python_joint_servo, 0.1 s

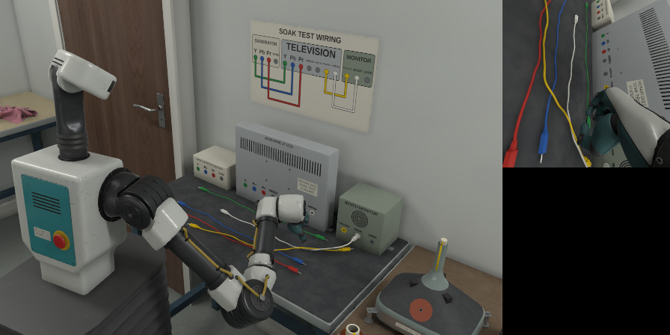R joints 9 44 115 41 -66 -33, 509 -391 835, 31 -34 -89, 74 67 0, 6, tips 17 32 106, 18 62 108, 6 43 74, -10 40 66, -21 39 60. Torso joints 272. Base. Camera -692 -798 1703, 81 39 -44, 44 -90 0
arm.servo_j([0.155, 0.762, 2.002, 0.724, -1.154, -0.581])
arm.gripper.move(0.006)
arm.move_thumb(0.017, 0.032, 0.106)
arm.move_index(0.018, 0.062, 0.108)
arm.move_middle(0.006, 0.043, 0.074)
arm.move_ring(-0.010, 0.040, 0.066)
arm.move_little(-0.021, 0.039, 0.060)
torso.move(0.272)
base.move(0.000, 0.000, 0.000)

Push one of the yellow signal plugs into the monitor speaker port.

arm.servo_j([0.148, 0.634, 2.042, 0.547, -1.238, -0.416])
arm.move_thumb(0.017, 0.031, 0.107)
arm.move_ring(-0.010, 0.040, 0.065)
